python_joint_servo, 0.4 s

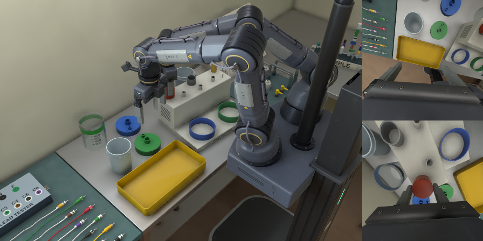R joints -47 70 -25 53 8 71 148, 527 136 185, 0 0 -100, -90 44 0, 54. L joints 23 0 5 104 -20 71 -2, 351 379 317, 0 -1 -100, 17 -99 1, 110. Torso joints 580. Base. Camera -383 999 1121, 52 -54 -66, -72 -70 0
right.servo_j([-0.820, 1.224, -0.436, 0.933, 0.135, 1.236, 2.588])
right.gripper.move(0.054)
left.servo_j([0.404, 0.000, 0.096, 1.811, -0.348, 1.241, -0.037])
left.gripper.move(0.110)
torso.move(0.580)
base.move(0.000, 0.000, 0.000)

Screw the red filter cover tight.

right.servo_j([-0.841, 1.234, -0.487, 0.933, 0.187, 1.241, 2.834])
right.gripper.move(0.052)
